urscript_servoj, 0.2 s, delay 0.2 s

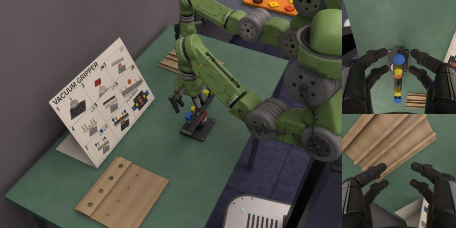R joints 25 4 68 24 139 119 -14, 526 -410 130, 0 0 -100, -61 79 0, 43, tips 18 -30 146, 18 29 146, -18 30 146, -18 -29 146. L joints -27 -27 85 56 64 -152 -101, 419 20 199, 0 -1 -100, 98 -22 0, 40, tips 18 28 146, 18 -28 146, -18 -28 147, -18 28 146. Torso joints 798. Base. Camera 227 949 1130, 18 -68 -71, -97 -26 0
servoj([0.4436, 0.0781, 1.1904, 0.4242, 2.4334, 2.0854, -0.2408]) # right
rq_move(168) # right
set_thumb([0.018, -0.030, 0.146]) # right
set_index([0.018, 0.029, 0.146]) # right
set_middle([-0.018, 0.030, 0.146]) # right
set_ring([-0.018, -0.029, 0.146]) # right
servoj([-0.4791, -0.4677, 1.4851, 0.9830, 1.1139, -2.6501, -1.7703]) # left
rq_move(174) # left
set_thumb([0.018, 0.028, 0.146]) # left
set_index([0.018, -0.028, 0.146]) # left
set_middle([-0.018, -0.028, 0.147]) # left
set_ring([-0.018, 0.028, 0.146]) # left
set_torso([0.798])
set_base([0.000, 0.000, 0.0000])

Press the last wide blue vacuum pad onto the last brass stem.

servoj([0.4436, 0.0784, 1.1891, 0.4244, 2.4335, 2.0839, -0.2403]) # right
rq_move(169) # right
set_middle([-0.018, 0.029, 0.146]) # right
servoj([-0.2968, -0.5170, 1.4945, 1.0352, 1.1453, -2.6964, -1.9158]) # left
rq_move(173) # left
set_index([0.018, -0.028, 0.147]) # left
set_middle([-0.018, -0.027, 0.147]) # left
set_ring([-0.018, 0.027, 0.146]) # left
set_base([0.000, 0.000, -0.0003])
